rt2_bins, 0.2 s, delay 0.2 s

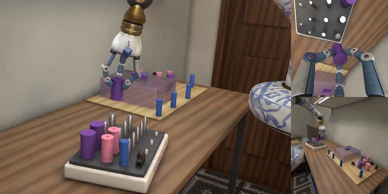R 545 392 183, 20 6 -98, 98 3 21, 33, tips 0 -25 146, 22 12 146, -21 12 146. Base. Camera 36 1164 445, 45 -84 -31, -87 -49 6

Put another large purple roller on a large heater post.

0 122 149 123 128 127 121 222 128 128 128 128 128 128 128 128 128 128 128 128
